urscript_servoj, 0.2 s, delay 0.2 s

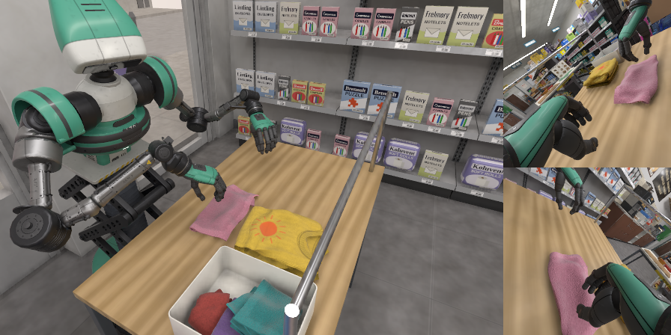R joints 56 41 -51 125 48 -75 23, 465 -29 85, 4 4 -100, 72 69 6, 28, tips 15 25 124, 21 68 126, 4 68 126, -13 69 122, -27 71 110. L joints 14 37 16 120 73 -75 -29, 500 268 107, 24 -22 -95, -71 63 -32, 31, tips 15 -24 125, 22 -70 125, 4 -70 125, -12 -71 121, -28 -72 109. Torso joints 172. Base. Camera 931 -614 666, -40 74 -55, 89 46 -2
servoj([0.9794, 0.7122, -0.8874, 2.1885, 0.8404, -1.3021, 0.3951]) # right
rq_move(181) # right
set_thumb([0.015, 0.025, 0.124]) # right
set_index([0.021, 0.068, 0.126]) # right
set_middle([0.004, 0.068, 0.126]) # right
set_ring([-0.013, 0.069, 0.122]) # right
set_little([-0.027, 0.071, 0.110]) # right
servoj([0.2370, 0.6540, 0.2766, 2.0878, 1.2695, -1.3090, -0.5021]) # left
rq_move(173) # left
set_thumb([0.015, -0.024, 0.125]) # left
set_index([0.022, -0.070, 0.125]) # left
set_middle([0.004, -0.070, 0.125]) # left
set_ring([-0.012, -0.071, 0.121]) # left
set_little([-0.028, -0.072, 0.109]) # left
set_torso([0.172])
set_base([0.000, 0.000, 0.0000])

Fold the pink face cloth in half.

servoj([0.8758, 0.7921, -0.8650, 2.3107, 0.6314, -1.3419, 0.6549]) # right
set_thumb([0.015, 0.026, 0.124]) # right
set_index([0.021, 0.069, 0.126]) # right
set_ring([-0.013, 0.068, 0.122]) # right
servoj([0.2065, 0.6372, 0.1778, 2.2445, 1.0403, -1.2947, -0.2391]) # left
set_thumb([0.015, -0.024, 0.124]) # left
set_index([0.021, -0.070, 0.125]) # left
set_base([0.000, 0.000, -0.0001])
